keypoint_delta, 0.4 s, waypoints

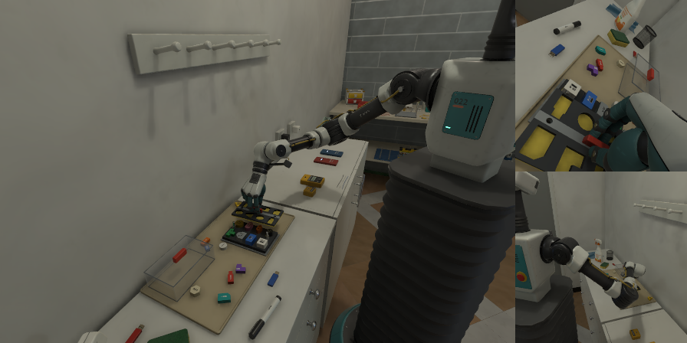R -18 572 827, 0 100 -1, -47 -1 -88, 4, tips 15 37 125, 24 56 125, 6 57 125, -10 40 58, -21 39 53. Base. Camera 1487, -1 45 89, 100 3 0

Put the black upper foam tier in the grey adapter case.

R469505437498500500502500507t501513496i499493497m500494497r500501498l500501499 B500500500
